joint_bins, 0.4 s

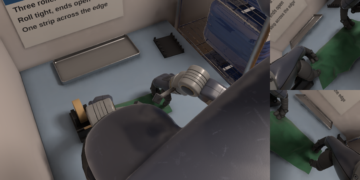R joints -10 0 -20 105 -16 -70 25, 427 -49 872, 2 0 -100, 99 11 2, 27, tips 15 26 124, 24 68 126, 6 68 125, -10 40 66, -21 39 60. L joints 3 -3 -7 108 6 -67 -11, 439 146 873, 2 0 -100, -97 25 -2, 28, tips 15 -26 124, 24 -68 126, 6 -68 125, -10 -40 66, -21 -39 59. Torso joints 660. Base. Camera -54 265 1643, 57 -25 -78, -44 -90 -3

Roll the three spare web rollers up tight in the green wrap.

128 126 128 125 127 133 129 74 128 128 128 128 128 128 128 128 128 128 128 128 128 128 128 128 127 128 125 128 133 127 74 128 128 128 128 128 128 128 128 128 128 128 128 128 128 128 128 128 128 128
